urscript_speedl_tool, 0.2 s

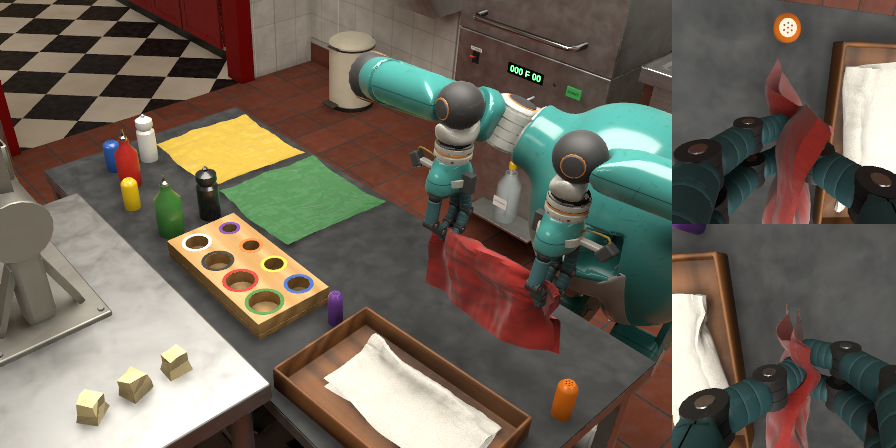R 179 703 971, -4 100 -3, 72 5 69, 0, tips 0 6 141, 12 16 144, -12 15 146. L 316 706 822, -4 100 -4, -73 -6 -69, 0, tips 0 7 145, 12 -4 147, -12 -2 147. Base. Camera 902, 0 57 82, 100 0 0

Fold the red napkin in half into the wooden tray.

speedl(in_tool([0.002, -0.089, 0.005, 0.07, -0.01, 0.00]), a=5) # right
rq_move(255) # right
set_thumb([0.000, 0.000, 0.000]) # right
set_index([0.000, 0.000, 0.000]) # right
set_middle([0.000, 0.000, 0.000]) # right
speedl(in_tool([0.000, 0.093, 0.009, -0.07, 0.02, 0.00]), a=5) # left
rq_move(255) # left
set_thumb([0.000, 0.000, 0.000]) # left
set_index([0.000, 0.000, 0.000]) # left
set_middle([0.000, 0.000, 0.000]) # left
set_base([0.000, 0.000, 0.00])
